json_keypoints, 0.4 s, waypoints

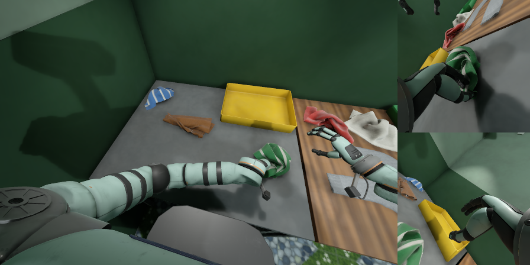R 466 -288 952, 54 46 -71, 54 46 71, 53, tips 13 7 104, 18 72 105, 4 72 105. L 386 -156 795, 6 -5 -100, -81 59 -8, 17, tips 13 -24 105, 18 -54 106, 3 -54 105. Base. Head 14 49. Camera 119 17 1383, 56 16 -81, 25 -97 -3
{"right": {"points": [401.8, -342.9, 1036.6, 446.7, -304.5, 926.1, 485.8, -271.2, 977.5], "thumb": [12.6, 6.6, 104.3], "index": [17.9, 71.8, 105.4], "middle": [3.8, 72.0, 105.1]}, "left": {"points": [378.6, -150.1, 914.8, 370.8, -145.4, 793.7, 400.7, -167.2, 796.7], "thumb": [12.5, -24.1, 104.7], "index": [18.0, -54.1, 106.1], "middle": [3.4, -53.7, 105.4]}, "base": [0.0, 0.0, 0.000], "head": [0.250, 0.848]}

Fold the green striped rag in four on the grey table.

{"right": {"points": [401.9, -343.0, 1036.7, 446.8, -304.6, 926.0, 486.1, -271.1, 977.6], "thumb": [12.7, 6.5, 104.3], "index": [17.9, 71.7, 105.4], "middle": [3.9, 72.1, 105.1]}, "left": {"points": [379.6, -150.2, 911.5, 373.0, -146.2, 791.0, 394.0, -161.5, 792.2], "thumb": [12.6, -32.3, 104.9], "index": [17.9, -53.2, 105.3], "middle": [3.4, -48.6, 105.6]}, "base": [0.2, 0.0, 0.000], "head": [0.248, 0.848]}
